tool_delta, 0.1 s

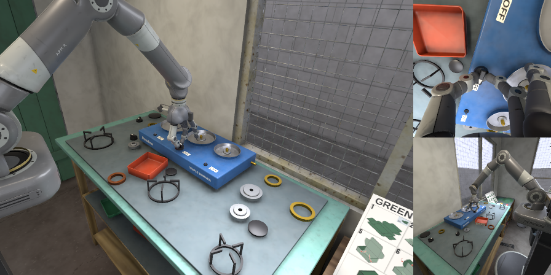R -94 532 924, 1 100 1, 47 -1 88, 13, tips 0 -19 175, 30 98 175, 0 18 179, -30 95 176. Base. Camera 1515, 2 48 88, 100 -5 0

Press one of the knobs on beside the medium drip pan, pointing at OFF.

R500500508500500500487t500521491i500501500m500465481r500500500 B500500500
